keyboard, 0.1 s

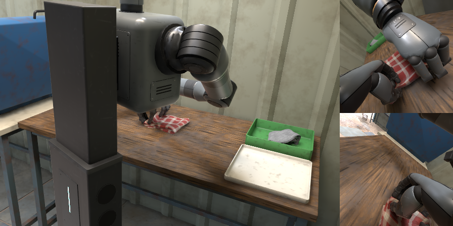R -77 564 1299, 0 100 -1, -87 1 49, 14, tips 17 31 123, 25 60 125, 6 62 124, -14 62 121. L -27 563 1398, -2 100 0, -89 -2 46, 13, tips 17 -33 122, 25 -64 124, 6 -62 123, -14 -65 122. Base. Camera 587, 2 37 93, 100 -6 0

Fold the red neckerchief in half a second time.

R> a1 z18 thumb 0 -1 0 middle 0 1 0 L> a1 z19
